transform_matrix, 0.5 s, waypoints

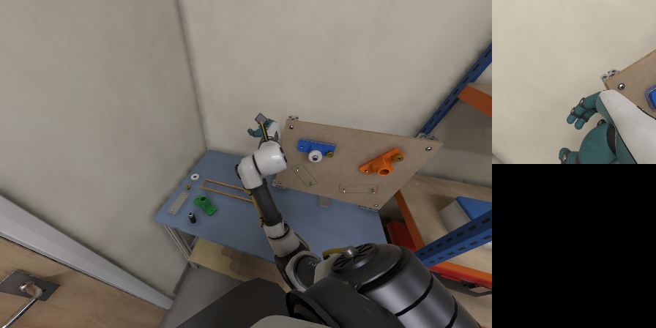R 519 -349 1233, 95 9 -30, 14 -98 14, 36, tips 15 21 124, 24 72 126, 6 72 125, -10 40 66, -21 39 60. Base. Head -30 42. Camera 65 -45 1544, 64 -37 -67, -50 -87 0
matrix: 0.285 0.135 0.949 0.519 0.172 -0.981 0.088 -0.349 0.943 0.138 -0.303 1.233; gripper: 0.036; thumb: 0.015 0.021 0.124; index: 0.024 0.072 0.126; middle: 0.006 0.072 0.125; ring: -0.010 0.040 0.066; little: -0.021 0.039 0.060
base: 0.000 0.000 0.000
head: -0.521 0.732

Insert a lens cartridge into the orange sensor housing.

matrix: 0.634 0.359 0.685 0.542 0.467 -0.884 0.031 -0.359 0.617 0.300 -0.728 1.129; index: 0.024 0.072 0.125
